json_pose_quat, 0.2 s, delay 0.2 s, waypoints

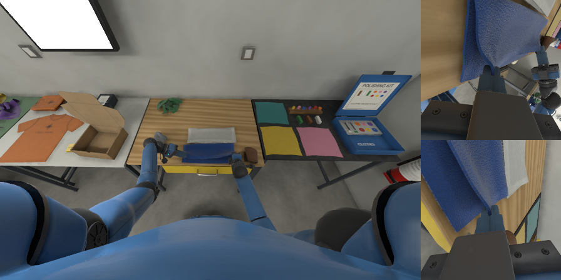R 539 -154 845, 80 -1 -60, 60 0 80, 4. L 530 169 847, 2 -77 -63, 5 -63 77, 3. Base. Head 0 56. Camera 102 0 1662, 56 0 -83, 0 -100 0
{"right": {"position": [0.539, -0.154, 0.845], "rotation": [0.319, 0.635, 0.630, 0.313], "gripper": 0.004}, "left": {"position": [0.530, 0.169, 0.847], "rotation": [0.429, 0.903, 0.024, -0.003], "gripper": 0.003}, "base": [0.000, 0.000, 0.000], "head": [0.001, 0.977]}

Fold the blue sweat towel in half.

{"right": {"position": [0.523, -0.152, 0.829], "gripper": 0.006}, "left": {"position": [0.519, 0.172, 0.828], "rotation": [0.428, 0.904, 0.002, -0.002], "gripper": 0.000}}
